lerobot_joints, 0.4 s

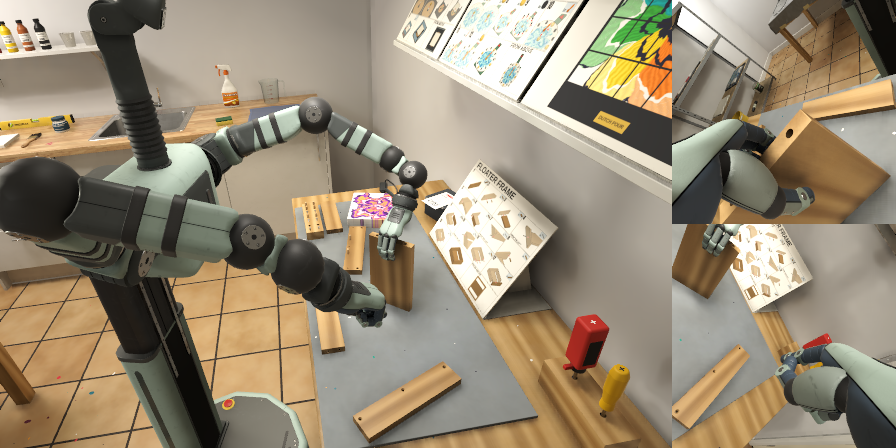R joints 162 40 7 110 13 -23 -59, 501 -273 314, 0 0 -100, 82 57 0, 0, tips 28 65 80, 24 89 104, 5 34 54, -8 32 50. L joints 112 13 17 63 -29 -68 -94, 542 126 184, -1 0 -100, 47 88 0, 33, tips 13 -17 105, 17 -61 105, 4 -62 105, -10 -62 102. Torso joints 832. Base. Camera 550 -757 816, -13 84 -53, 99 12 -7
{"right_j1.pos": 162.2, "right_j2.pos": 40.1, "right_j3.pos": 7.0, "right_j4.pos": 110.4, "right_j5.pos": 13.4, "right_j6.pos": -23.5, "right_j7.pos": -59.4, "right_grip.pos": 0, "right_thumb_x.pos": 27.7, "right_thumb_y.pos": 65.2, "right_thumb_z.pos": 79.5, "right_index_x.pos": 23.8, "right_index_y.pos": 89.2, "right_index_z.pos": 104.2, "right_middle_x.pos": 4.6, "right_middle_y.pos": 33.9, "right_middle_z.pos": 53.7, "right_ring_x.pos": -8.0, "right_ring_y.pos": 32.0, "right_ring_z.pos": 49.7, "left_j1.pos": 112.2, "left_j2.pos": 13.4, "left_j3.pos": 17.3, "left_j4.pos": 62.6, "left_j5.pos": -29.0, "left_j6.pos": -67.9, "left_j7.pos": -94.4, "left_grip.pos": 41, "left_thumb_x.pos": 12.9, "left_thumb_y.pos": -16.6, "left_thumb_z.pos": 104.7, "left_index_x.pos": 17.5, "left_index_y.pos": -61.5, "left_index_z.pos": 105.3, "left_middle_x.pos": 3.6, "left_middle_y.pos": -62.4, "left_middle_z.pos": 104.8, "left_ring_x.pos": -10.3, "left_ring_y.pos": -62.0, "left_ring_z.pos": 102.2, "t1.pos": 832.1, "forward.pos": 0.0, "left.pos": 0.0, "turn_left.pos": 0.0}

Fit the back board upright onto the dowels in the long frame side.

{"right_j1.pos": 162.1, "right_j2.pos": 40.1, "right_j3.pos": 7.0, "right_j4.pos": 110.4, "right_j5.pos": 13.4, "right_j6.pos": -23.5, "right_j7.pos": -59.4, "right_grip.pos": 0, "right_thumb_x.pos": 27.8, "right_thumb_y.pos": 65.6, "right_thumb_z.pos": 79.6, "right_index_x.pos": 24.4, "right_index_y.pos": 92.0, "right_index_z.pos": 102.6, "right_middle_x.pos": 4.6, "right_middle_y.pos": 34.0, "right_middle_z.pos": 53.6, "right_ring_x.pos": -8.0, "right_ring_y.pos": 31.5, "right_ring_z.pos": 49.7, "left_j1.pos": 112.2, "left_j2.pos": 13.4, "left_j3.pos": 17.4, "left_j4.pos": 62.5, "left_j5.pos": -29.0, "left_j6.pos": -67.9, "left_j7.pos": -94.4, "left_grip.pos": 24, "left_thumb_x.pos": 12.9, "left_thumb_y.pos": -23.0, "left_thumb_z.pos": 104.7, "left_index_x.pos": 17.5, "left_index_y.pos": -53.4, "left_index_z.pos": 105.3, "left_middle_x.pos": 3.6, "left_middle_y.pos": -55.7, "left_middle_z.pos": 105.8, "left_ring_x.pos": -10.3, "left_ring_y.pos": -53.9, "left_ring_z.pos": 102.2, "t1.pos": 832.1, "forward.pos": 0.0, "left.pos": 0.0, "turn_left.pos": 0.0}
